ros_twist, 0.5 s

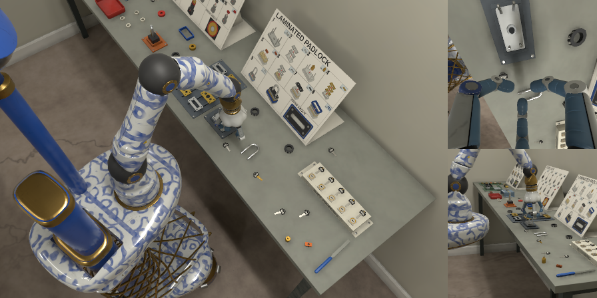R 441 -104 71, 9 -5 -99, 55 -83 9, 29, tips 0 -23 133, 20 11 133, -19 11 133. Base. Camera -172 -545 1285, 38 31 -87, 62 -78 0

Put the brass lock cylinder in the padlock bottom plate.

twist: {linear: {x: -0.092, y: -0.230, z: 0.012}, angular: {x: -0.10, y: -0.27, z: -0.51}}
gripper: {position: 0.023}
thumb: {thumb_x: 0.000, thumb_y: 0.007, thumb_z: -0.001}
index: {index_x: -0.008, index_y: -0.004, index_z: -0.001}
middle: {middle_x: 0.006, middle_y: -0.002, middle_z: -0.001}
cmd_vel: {linear: {x: 0.000, y: 0.000}, angular: {z: 0.000}}
